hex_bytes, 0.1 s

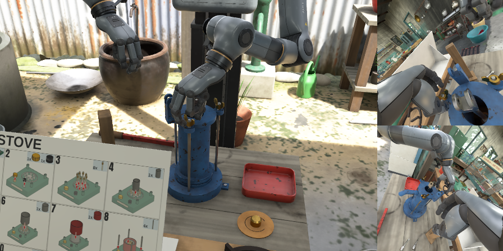R -161 342 885, 1 100 0, 69 0 -73, 23, tips 17 27 123, 25 66 124, 6 67 124, -13 40 66. L 4 417 739, -6 100 -5, 80 8 59, 35, tips 17 -21 124, 26 -72 125, 6 -72 124, -13 -40 67. Base. Camera 685, 0 51 86, 100 0 0

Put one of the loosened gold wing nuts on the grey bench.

800800800800800800C328008008008008008008008008008008008007FE80480E800800800A36800800800800800800800800800800800800800800800
